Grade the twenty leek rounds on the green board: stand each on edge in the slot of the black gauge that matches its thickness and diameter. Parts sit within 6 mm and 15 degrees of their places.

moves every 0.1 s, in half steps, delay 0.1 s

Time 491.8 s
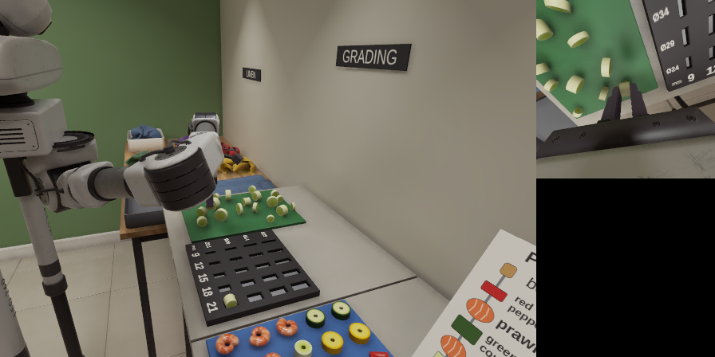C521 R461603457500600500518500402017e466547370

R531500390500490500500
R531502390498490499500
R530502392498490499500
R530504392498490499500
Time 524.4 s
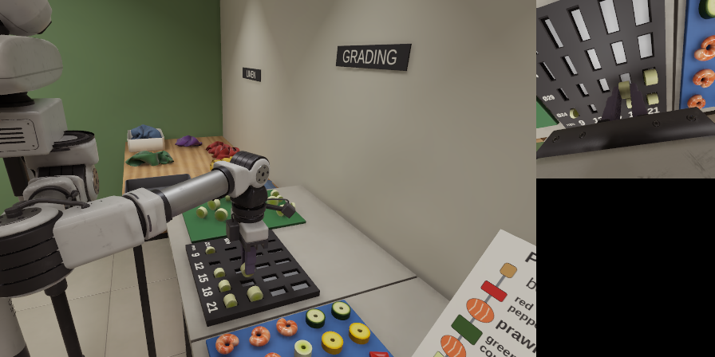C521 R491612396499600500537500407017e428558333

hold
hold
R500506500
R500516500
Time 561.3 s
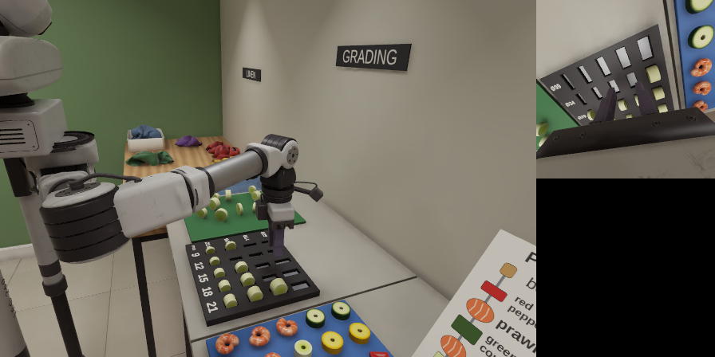C521 R506604408500600499519499402034e442552342

R485492611502532501500
R485494611502534501500e555486558
R485496611500534500500e555486563
R485496611500532500500e554484569
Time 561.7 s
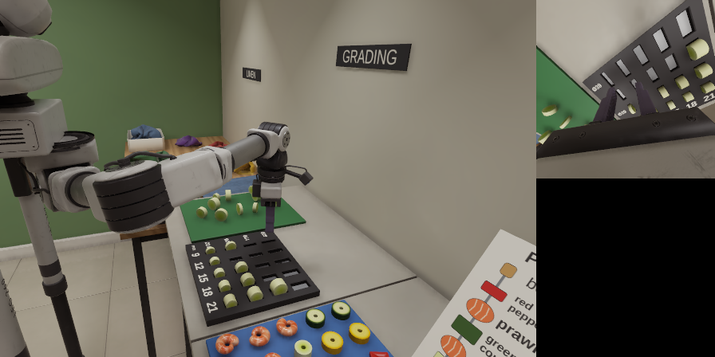C521 R503603431500600500496500400034e453548353

R485498611500532500500e550484574
R485500611501534498500
R485502611501534498500
R485502611502534501500
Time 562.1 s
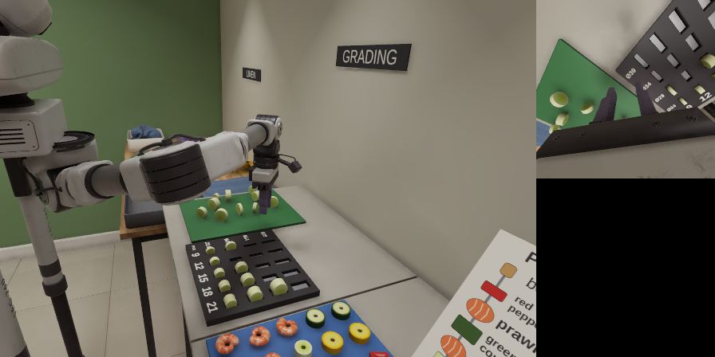C521 R500602454500600499472499404034e464544369

R484504613502532501500
R485506611500532500500
R485506611500532500500
R485508611501534498500
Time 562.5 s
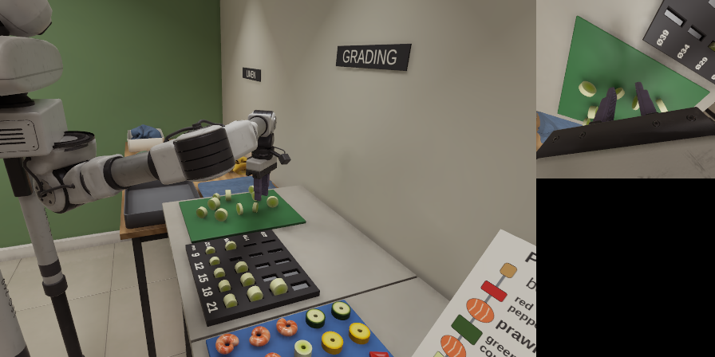C521 R497604477500600499451499413034e472542388

R486512609501534498500e518504599
R485514606500532500500e514510598
R486518593500528500500e509514588
R489520571501520498500
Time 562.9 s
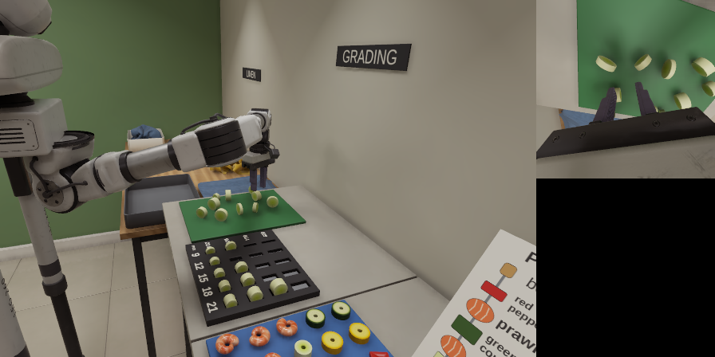C521 R494606500500600499432499427034e476542410

R493518545501512498500
R498512522502506501500
R499508509502504501500
hold
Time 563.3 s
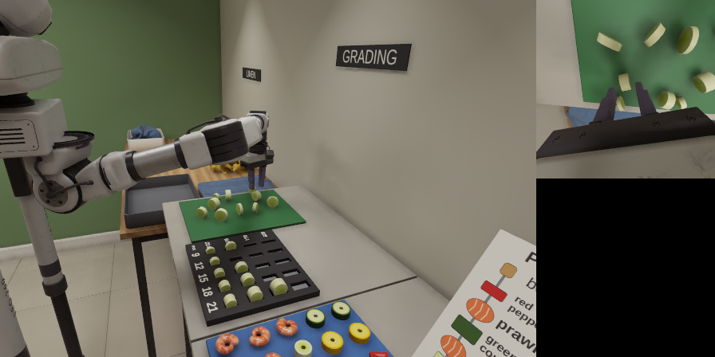C521 R493609508500600499426499433034e477545420

hold
hold
R503512499500498500500
R503526499500496500500
R502534501
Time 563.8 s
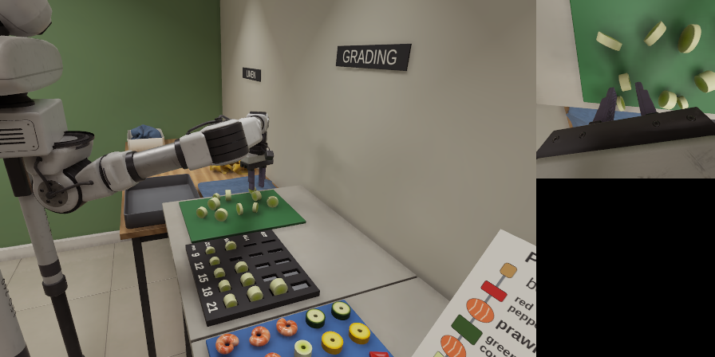C521 R493610508500600500426500433034e477545420

R500532500
R500524500
R500516500500500500481
R500510500
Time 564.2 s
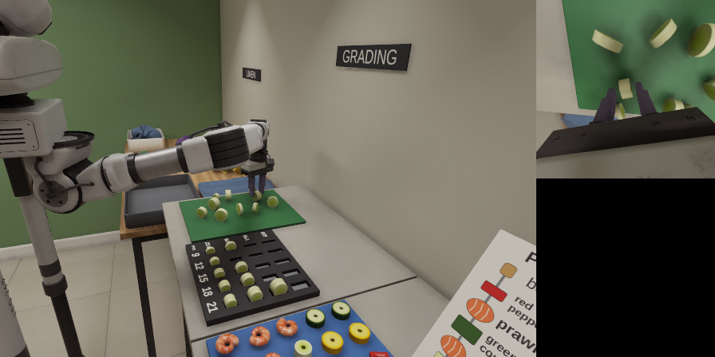C521 R493617508500600500427500432034e478548420

R500506500
hold
hold
hold
R499488497500500500497
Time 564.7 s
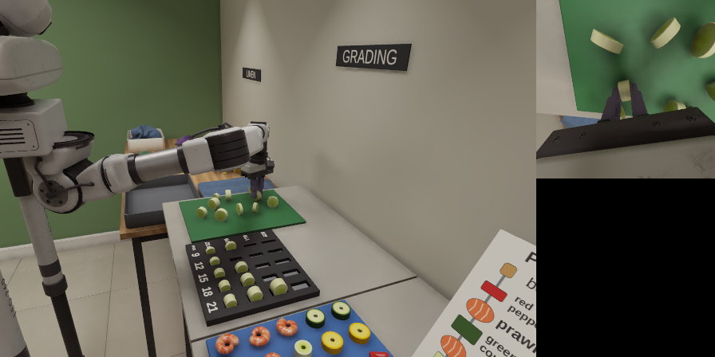C521 R493618508500600500427500432017e478549421

R501472491500498500500
R505458465501490498500
R507454436501480498500
R510460409500470500500
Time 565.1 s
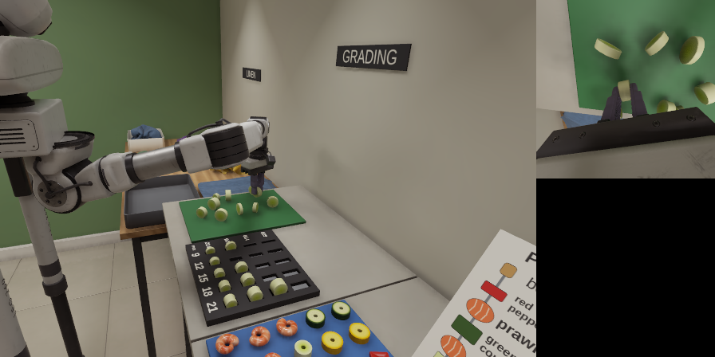C521 R494612504500600500430500429017e477546417

R511470396499466502500
R514478388499464502500
R512482387500464500500
R513488385500462500500
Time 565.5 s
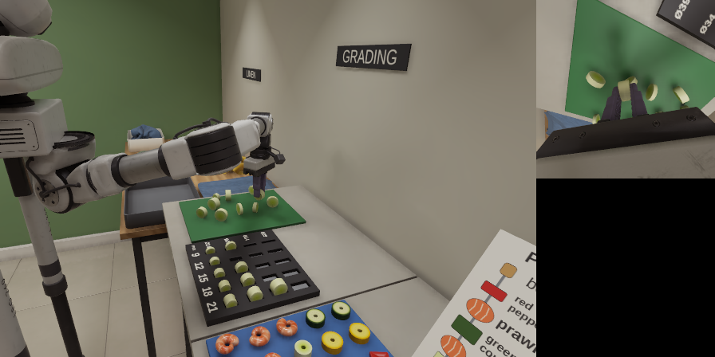C521 R496606482500600500449500414017e475543398

R513492385500462500500
R513494385500464500500e463512404
R513496385497464501500e460516406
R512496387497462501500
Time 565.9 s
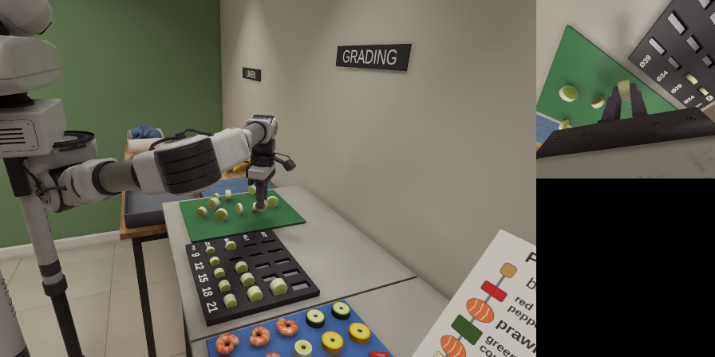C521 R498604458500600501474501403017e468543376

R512500387499462502500
R513502385500464500500
R513506385500464500500
R512508387500462500500
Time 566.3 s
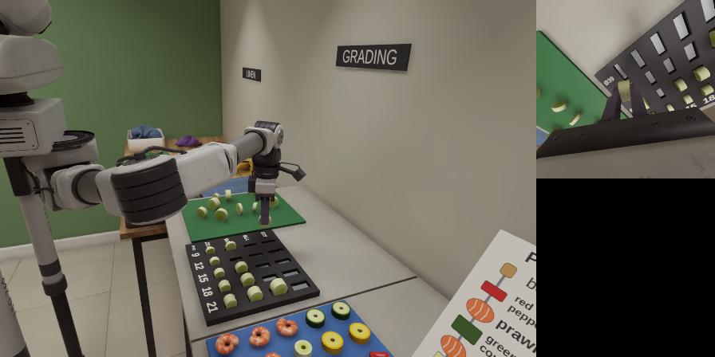C521 R500604434500600500500500400017e457547358

R512510387500462500500
R512516387500464500500
R512524394497466501500
R509530418497472501500
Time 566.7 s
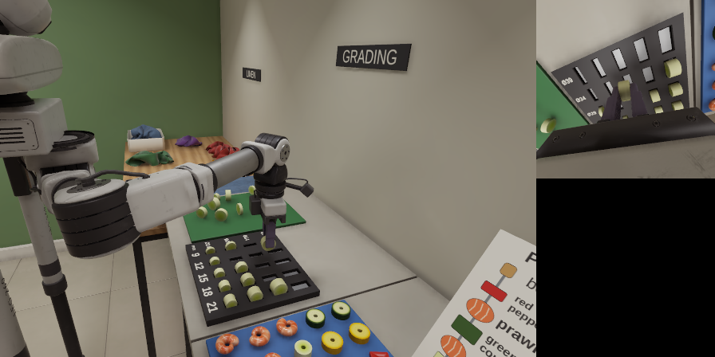C521 R503607411500600501526501404017e445552344

R506532445500482500500
R503526473500492500500
R501518491
hold
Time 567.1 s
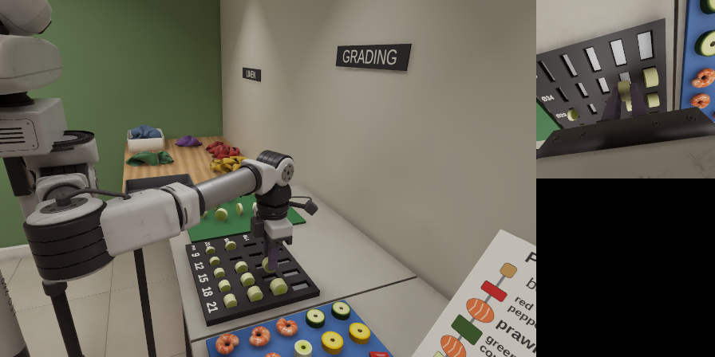C521 R504613401499600500537500407017e439556339

hold
hold
R502506501
R502514501
R502522501
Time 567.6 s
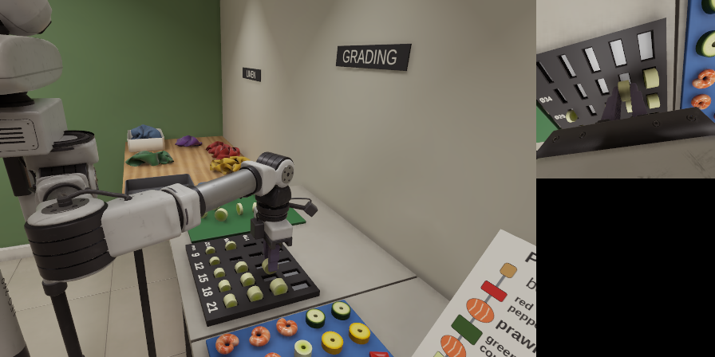C521 R504614401500600500537500407017e439557339

R500524500
R500522500
R500514500
R500506500
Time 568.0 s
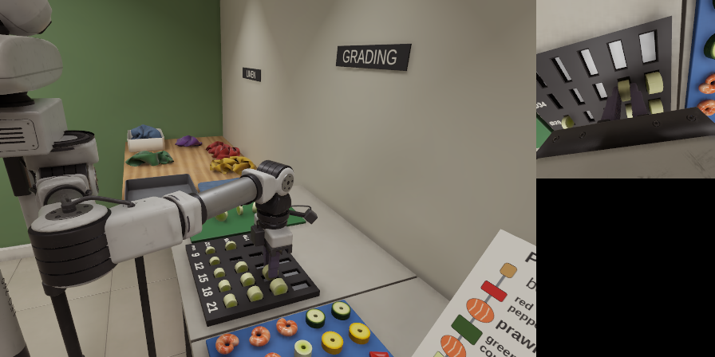C521 R504618401500600500537500407017e439559339

hold
hold
R500500500500498500511
hold
R500500500500500500500
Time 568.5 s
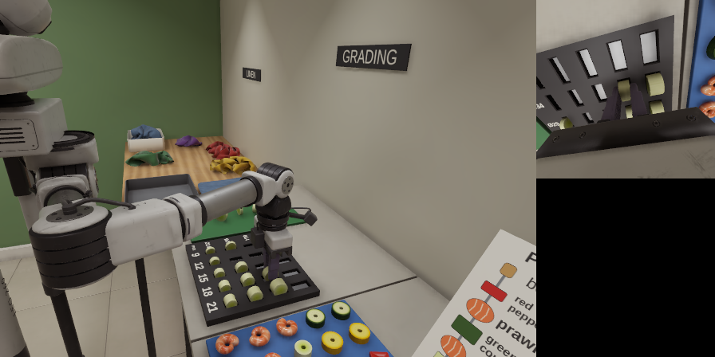C521 R504619401500600500538500407017e439559339

hold
hold
hold
R500492500
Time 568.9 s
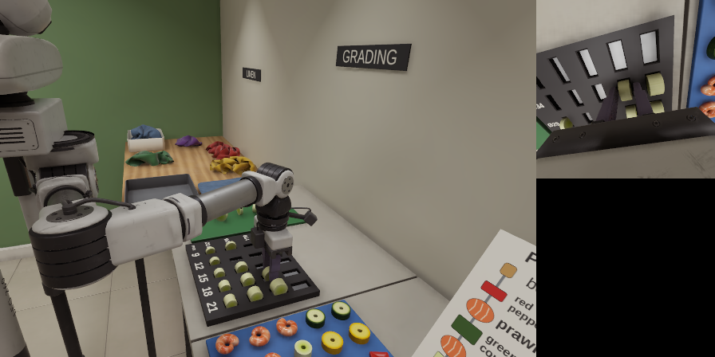C521 R504619401500600500537500407028e439559339

R500478500
R499460502
R497448505500502500500e497482501
R483446523500508500503
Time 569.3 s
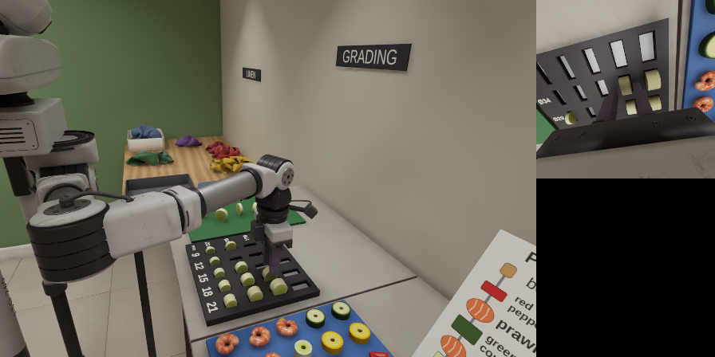C521 R504613401500600500537500407028e439557339

R462454549500516500500
R444466574500522500500
R434476586500526500500
R433484592500528500500
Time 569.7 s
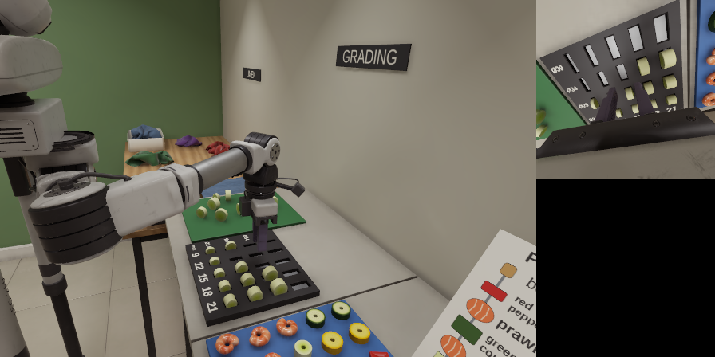C521 R495604412500600500526500403031e440552341

R430490593500530500500
R429494595500530500500
R429498595502530501500
R430502593502530501500
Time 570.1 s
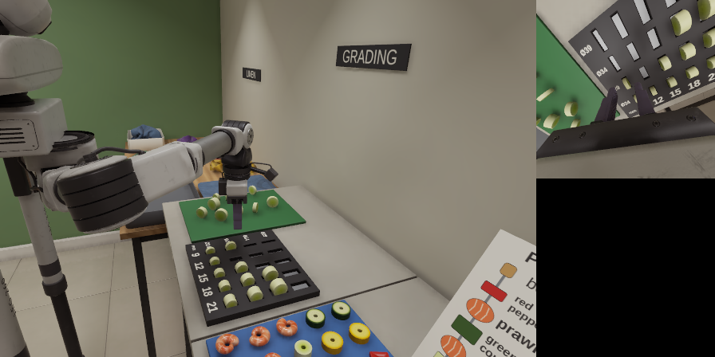C521 R481602432501600499505499400031e446545348

R430504593502530501500e548474563
R430504593500530500500e558492569
R432506594500530500500e565508576
R433512592502530501500e559500587
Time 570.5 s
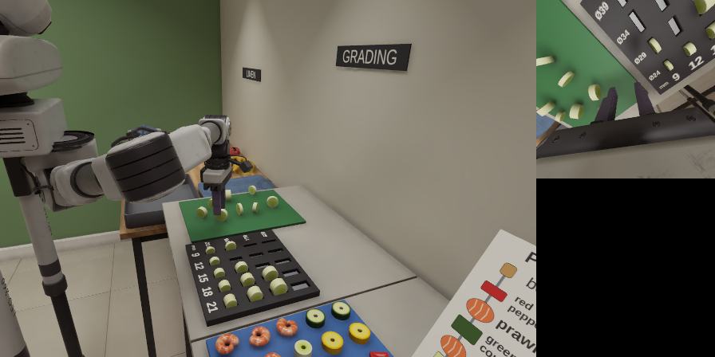C521 R466603452501600499484500401031e456539360

R433516592502528501500e558506596
R438520579500526500500e554518591
R451522564500520500500e541516578
R469520542502514501500
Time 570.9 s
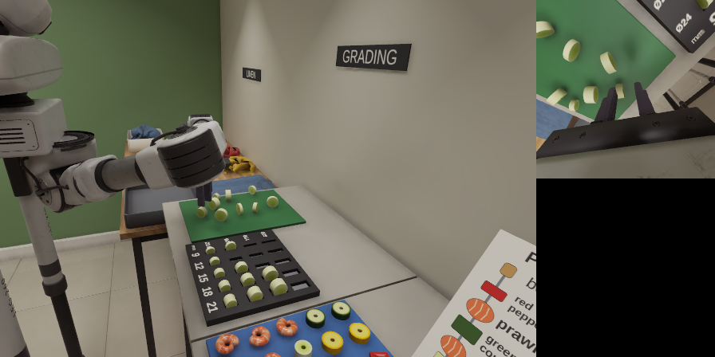C521 R453607469501600499465499406031e469541379

R484516521
R496510507
hold
hold
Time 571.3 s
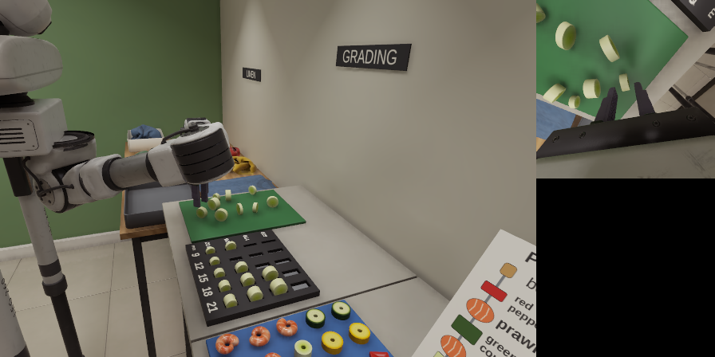C521 R450610474500600500461500408031e472542387

hold
R502512501500502500500
R503524502500504500500
R501532503
R500532500
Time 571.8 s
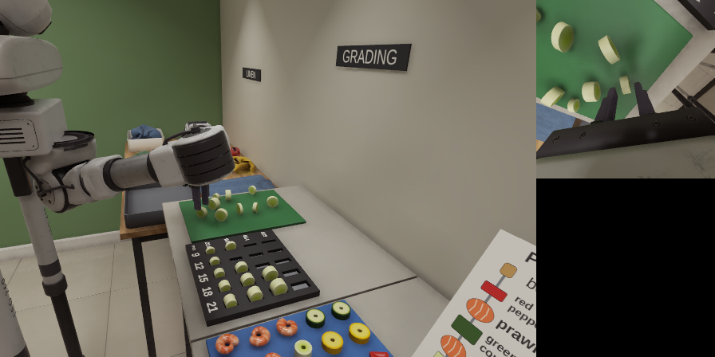C521 R451613474500600500459500409031e472543387

R500524500
R500516500500500500481
R500510500
R500506500
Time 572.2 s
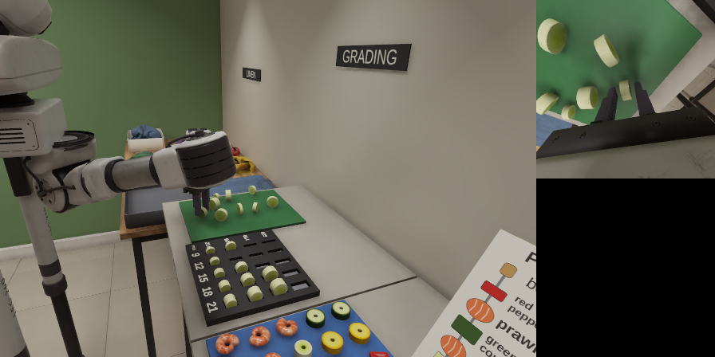C521 R451617474500600500460500409031e473545388

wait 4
R500500500500500500497
hold
hold
R501486498
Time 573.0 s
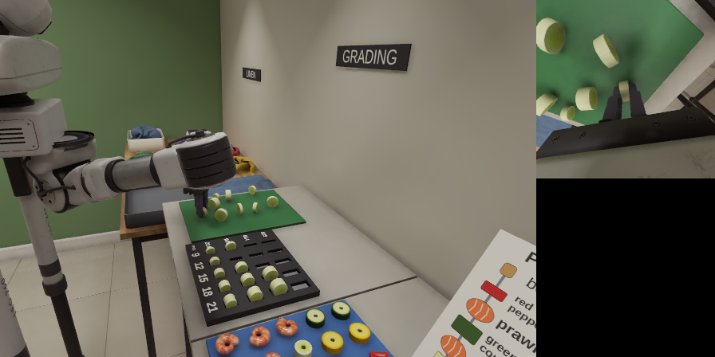C521 R451618474500600500460500409014e473545388

R503472495500498500500
R519458477500492500500
R535452456500484500500
R553456434500476500500
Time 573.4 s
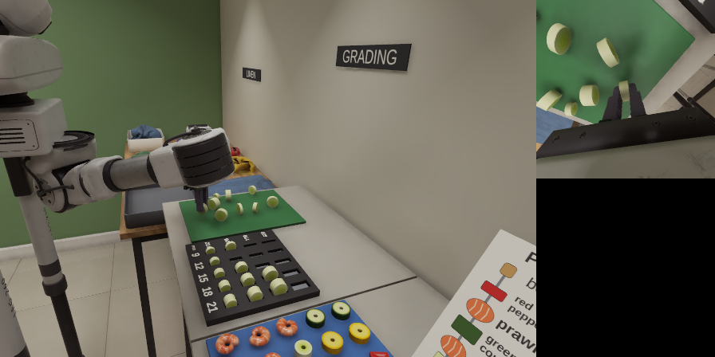C521 R452613472500600500462500408014e471543385

R561466422500470500500e460518409
R567476417500468500500e458528410
R568484415500468500500e455530417
R569490413500468500500
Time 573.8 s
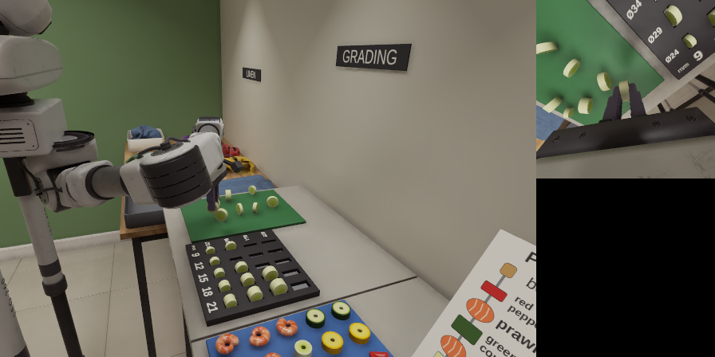C521 R464605457500600500480500402014e463546367

R569494413498468499500
R570496414498466499500
R570500414498466499500
R569506413500468500500
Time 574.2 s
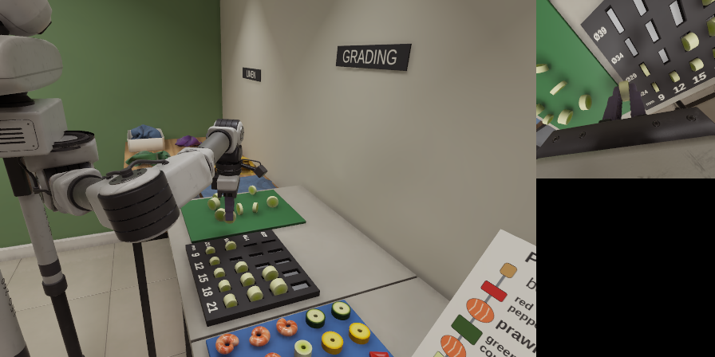C521 R478604439500600500504500400014e454552352

R568512415500468500500
R567518417500468500500
R562524423498470499500
R546532442498478499500
